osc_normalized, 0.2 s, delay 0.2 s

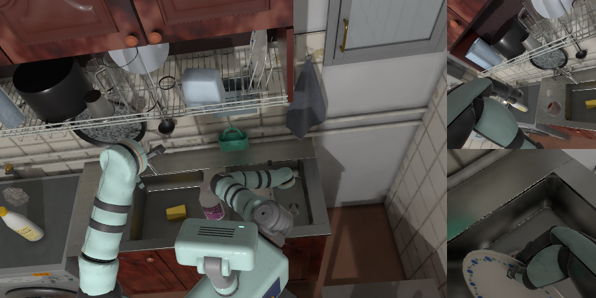R 309 -509 952, 68 40 -61, -13 -75 -64, 0, tips 14 33 104, 17 42 104, 6 45 103. L 281 -9 1706, 0 0 -100, -100 0 0, 81, tips 13 10 103, 18 -89 104, 3 -89 105. Camera -302 108 2485, 47 -33 -82, -72 -68 -14

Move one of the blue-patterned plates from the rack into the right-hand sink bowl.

[0.004, 0.009, -0.159, 0.046, -0.001, 0.001, 1.00, 0.000, 0.000, 0.000, 0.000, 0.000, 0.000, 0.000, 0.000, 0.000, 0.001, 0.003, 0.000, 0.000, 0.000, 0.000, -1.00, 0.000, 0.000, 0.000, 0.000, 0.000, 0.000, 0.000, 0.000, 0.000]
